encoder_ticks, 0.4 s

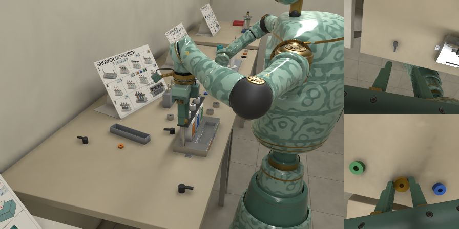R joints 87 78 -122 94 -110 58 -117, 357 -499 17, 1 1 -100, 87 49 2, 29. L joints 99 78 -86 128 135 -118 -89, 350 338 270, 0 0 -100, 1 -100 0, 39. Torso joints 379. Base. Camera 124 1206 730, 26 -86 -45, -96 -29 0
3034,2940,664,3118,791,2707,719,29,3169,2934,1075,3505,3587,707,1033,39,379,0,0,2048

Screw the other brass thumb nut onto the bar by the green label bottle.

3151,2914,635,3216,730,2813,672,0,3173,2934,1076,3504,3593,702,1035,39,377,0,0,2048
